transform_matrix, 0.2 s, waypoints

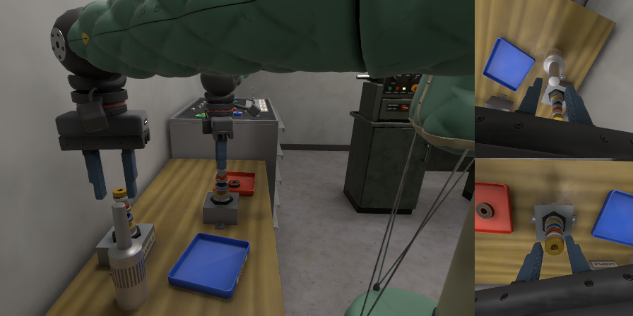R 665 342 162, 0 0 -100, -51 86 0, 36. L 709 656 220, 0 -1 -100, 91 42 0, 36. Camera 402 959 414, 31 -89 -34, -94 -34 1
right matrix: -0.861 -0.509 -0.002 0.665 -0.509 0.861 0.002 0.342 0.000 0.003 -1.000 0.162; gripper: 0.036
left matrix: -0.425 0.905 0.002 0.709 0.905 0.425 -0.009 0.656 -0.010 -0.002 -1.000 0.220; gripper: 0.036

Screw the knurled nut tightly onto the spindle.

right matrix: -0.847 -0.531 -0.003 0.665 -0.531 0.847 0.001 0.342 0.002 0.003 -1.000 0.162; gripper: 0.000
left matrix: -0.425 0.905 0.002 0.709 0.905 0.425 -0.009 0.656 -0.009 -0.002 -1.000 0.220
